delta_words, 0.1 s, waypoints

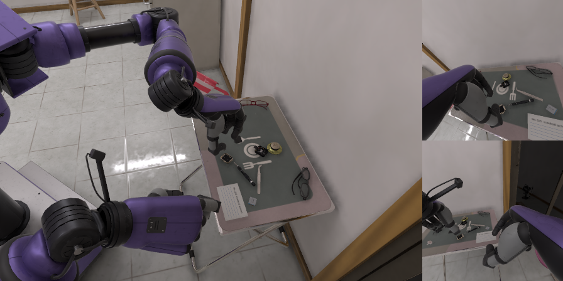R -60 692 377, 13 76 63, 98 -1 -20, 19, tips 29 50 196, 29 115 198, 11 76 130, -17 70 115, -38 68 104. L 61 745 619, 16 98 -12, -65 2 -76, 19, tips 29 -50 196, 29 -115 198, 11 -76 130, -17 -70 116, -37 -68 105. Camera 844, 0 76 65, 100 0 0

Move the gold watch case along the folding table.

R down 37 away 1 tipright 1 open 1t500499500i500499500m500501500r500500500l500500500 L down 36 tipaway 0 close 1t500500500i500501499m500500501r500500500l500501500
